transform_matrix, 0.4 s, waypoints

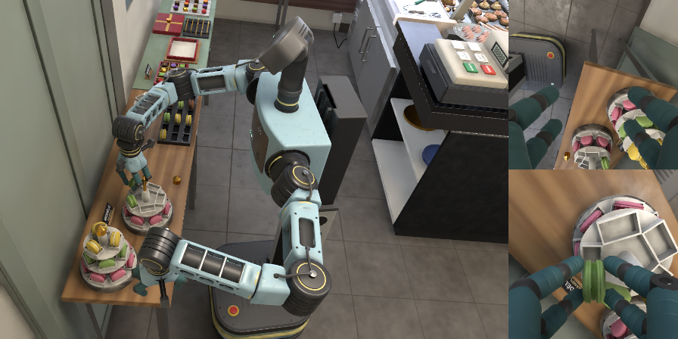R 485 -38 144, 0 0 -100, -69 72 0, 17, tips 19 -16 132, 19 17 131, -19 17 131, -19 -16 131. L 411 374 241, 2 -21 -98, 99 11 0, 63, tips 19 40 131, 19 -40 131, -19 -40 131, -19 40 131. Base. Camera 378 896 1203, -19 -66 -73, -98 16 11
right matrix: -0.720 -0.694 0.001 0.485 -0.694 0.720 -0.001 -0.038 0.000 -0.001 -1.000 0.144; gripper: 0.017; thumb: 0.019 -0.016 0.132; index: 0.019 0.017 0.131; middle: -0.019 0.017 0.131; ring: -0.019 -0.016 0.131
left matrix: -0.110 0.994 0.025 0.411 0.972 0.113 -0.205 0.374 -0.207 0.001 -0.978 0.241; gripper: 0.063; thumb: 0.019 0.040 0.131; index: 0.019 -0.040 0.131; middle: -0.019 -0.040 0.131; ring: -0.019 0.040 0.131
base: 0.000 0.000 0.000

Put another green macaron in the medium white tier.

right matrix: -0.728 -0.685 0.000 0.486 -0.685 0.728 -0.001 -0.041 0.001 -0.001 -1.000 0.134; gripper: 0.002; thumb: 0.019 -0.013 0.131; index: 0.019 0.013 0.130; middle: -0.019 0.013 0.130; ring: -0.019 -0.012 0.130
left matrix: -0.110 0.994 0.025 0.411 0.972 0.113 -0.205 0.374 -0.206 0.001 -0.979 0.241
